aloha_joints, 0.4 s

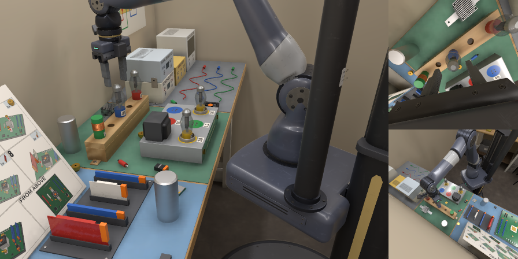R joints -25 41 61 0 77 11, 552 228 181, 0 0 -100, 23 -97 0, 56. Torso joints 461. Base. Camera -297 705 517, 64 -60 -48, -69 -72 -2
[-0.431, 0.722, 1.067, 0.004, 1.348, 0.198, 0.50, 0.461, 0.000, 0.000, 0.000]

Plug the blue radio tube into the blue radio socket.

[-0.432, 0.774, 1.136, 0.004, 1.226, 0.198, 0.50, 0.461, 0.000, 0.000, 0.000]
